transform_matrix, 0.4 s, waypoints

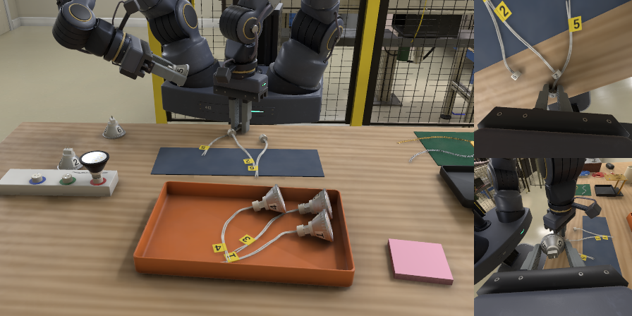R 433 -77 133, -36 79 -50, 91 42 0, 48. L 405 54 14, 0 0 -100, -31 -95 0, 16. Camera 1336 219 450, -86 -16 -48, -18 98 0
right matrix: -0.209 0.910 -0.358 0.433 0.458 0.415 0.786 -0.077 0.864 0.000 -0.503 0.133; gripper: 0.048
left matrix: 0.950 -0.312 0.002 0.405 -0.312 -0.950 0.003 0.054 0.001 -0.004 -1.000 0.014; gripper: 0.016

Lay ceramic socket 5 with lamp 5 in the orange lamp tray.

right matrix: -0.209 0.910 -0.359 0.433 0.458 0.415 0.786 -0.076 0.864 -0.001 -0.503 0.133; gripper: 0.039
left matrix: 0.765 -0.633 0.118 0.427 -0.608 -0.771 -0.190 0.042 0.211 0.074 -0.975 0.129; gripper: 0.000
